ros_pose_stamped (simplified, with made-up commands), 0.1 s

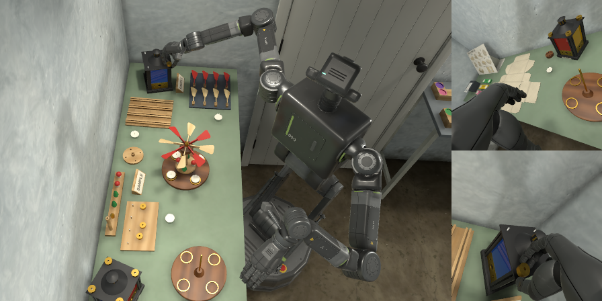R 71 -777 177, 3 -10 -99, 33 -94 11, 23, tips 15 28 124, 24 65 126, 6 65 126, -10 40 65, -22 39 60. L 482 203 287, 0 0 -100, -100 0 0, 96, tips 15 12 123, 21 -106 124, 4 -106 125, -13 -107 122, -28 -104 102. Base. Camera 939 374 1521, -45 -37 -81, -74 67 10
right_pose: {position: {x: 0.0705, y: -0.7768, z: 0.1772}, orientation: {x: 0.984, y: 0.167, z: 0.007, w: 0.054}}
right_gripper: {position: 0.0226}
right_thumb: {thumb_x: 0.0147, thumb_y: 0.0277, thumb_z: 0.1245}
right_index: {index_x: 0.0240, index_y: 0.0652, index_z: 0.1256}
right_middle: {middle_x: 0.0061, middle_y: 0.0653, middle_z: 0.1259}
right_ring: {ring_x: -0.0097, ring_y: 0.0402, ring_z: 0.0653}
right_little: {little_x: -0.0216, little_y: 0.0392, little_z: 0.0597}
left_pose: {position: {x: 0.4819, y: 0.2031, z: 0.2872}, orientation: {x: -0.707, y: 0.707, z: 0.000, w: 0.000}}
left_gripper: {position: 0.0960}
left_thumb: {thumb_x: 0.0151, thumb_y: 0.0120, thumb_z: 0.1231}
left_index: {index_x: 0.0211, index_y: -0.1057, index_z: 0.1242}
left_middle: {middle_x: 0.0040, middle_y: -0.1062, middle_z: 0.1253}
left_ring: {ring_x: -0.0125, ring_y: -0.1069, ring_z: 0.1215}
left_little: {little_x: -0.0281, little_y: -0.1044, little_z: 0.1022}
base: {forward: 0.0000, left: 0.0000, turn_left: 0.000}

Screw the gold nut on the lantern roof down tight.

right_pose: {position: {x: 0.0708, y: -0.7786, z: 0.1774}, orientation: {x: 0.970, y: 0.238, z: 0.017, w: 0.056}}
right_gripper: {position: 0.0185}
right_thumb: {thumb_x: 0.0155, thumb_y: 0.0325, thumb_z: 0.1231}
right_index: {index_x: 0.0238, index_y: 0.0635, index_z: 0.1253}
right_middle: {middle_x: 0.0060, middle_y: 0.0629, middle_z: 0.1248}
right_ring: {ring_x: -0.0097, ring_y: 0.0405, ring_z: 0.0659}
right_little: {little_x: -0.0215, little_y: 0.0394, little_z: 0.0593}
left_pose: {position: {x: 0.4827, y: 0.2026, z: 0.2870}, orientation: {x: -0.707, y: 0.707, z: 0.000, w: 0.000}}
base: {forward: 0.0000, left: 0.0001, turn_left: 0.000}
